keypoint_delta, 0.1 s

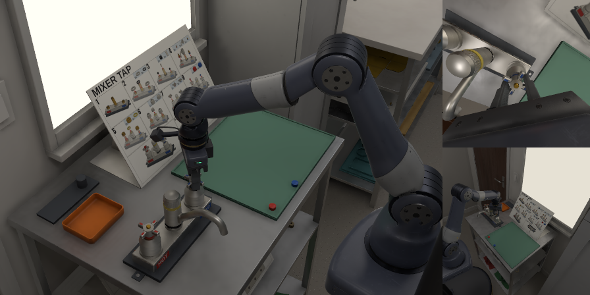R -59 949 977, -1 100 0, -23 0 97, 33. Base. Camera 1917, 1 65 76, 100 -1 0

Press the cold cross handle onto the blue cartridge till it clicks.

R501506501496499515504499484 B500500500
